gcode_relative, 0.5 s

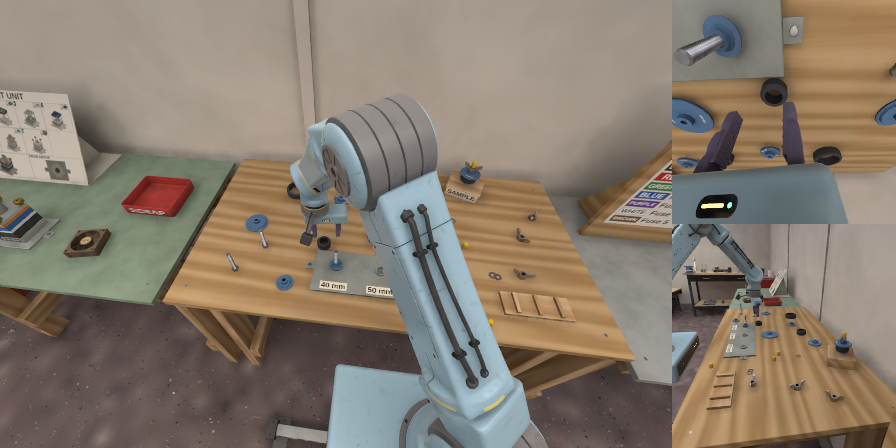R 480 302 74, -1 0 -100, -17 99 0, 50. Base. Camera 17 194 653, 65 8 -76, 12 -99 0

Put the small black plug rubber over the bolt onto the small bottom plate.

G91 G1 X10.5 Y7.5 Z-14.1 A-0.2 B0.3 C-5.3 S50.0
